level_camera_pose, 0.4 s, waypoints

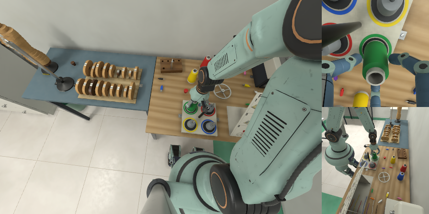R 188 635 277, 0 100 0, -92 0 38, 53, tips 0 -35 147, 30 17 147, -29 17 146. Base. Camera 740, 0 93 36, 100 0 0
R547659319500600500408500538053t500500500i500500500m500500500 B500500500

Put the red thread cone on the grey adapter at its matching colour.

R547652319500600500408500538058t500496500i504502500m496502500
